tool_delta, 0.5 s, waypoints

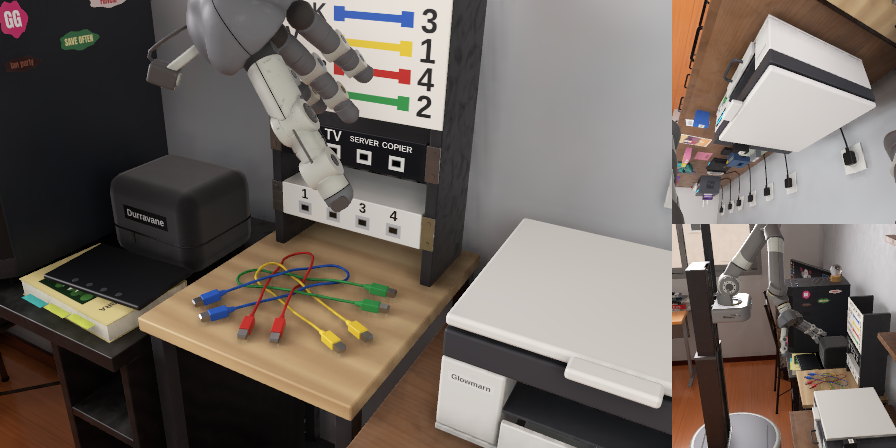R 3 182 555, 59 81 3, 6 -8 99, 152, tips 0 -93 176, 30 122 159, 0 90 178, -30 122 159. Camera 495, 0 44 90, 100 0 0

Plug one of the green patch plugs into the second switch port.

R529533521478520436500t500500500i500503497m500500500r500503497
